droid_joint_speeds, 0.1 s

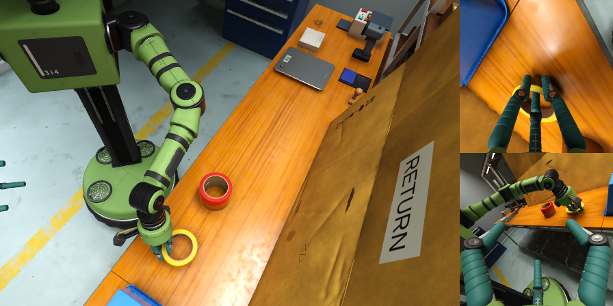R joints 26 27 0 99 -68 86 -57, 470 -117 222, 5 100 -7, 100 -5 2, 102. L joints 85 27 -99 64 -103 63 -16, 663 185 30, 34 1 -94, -79 -53 -30, 21. Torso joints 737. Camera 850 243 838, -49 23 -84, 27 96 11

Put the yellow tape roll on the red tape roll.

[0.00, 0.00, 0.00, -0.01, 0.00, 0.00, 0.00, 0.00, 0.16, 0.14, 0.04, 0.21, 0.05, 0.16, 0.02, 1.00, 0.000]
